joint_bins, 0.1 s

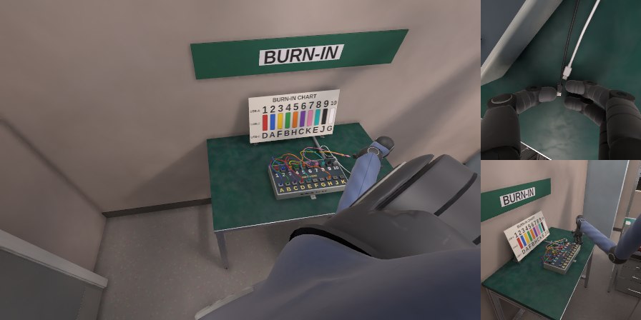R joints 4 19 66 80 21 -99 -13, 298 -934 3, 0 0 -100, 26 -97 0, 13, tips 0 -18 159, 15 17 160, -15 17 160. Torso joints 943. Base. Head -35 50. Camera 116 -54 954, 52 -36 -77, -57 -82 0

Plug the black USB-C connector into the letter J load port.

128 128 128 128 128 128 128 21 128 128 128 128 128 128 128 128 128 128 128 128 128 128 128
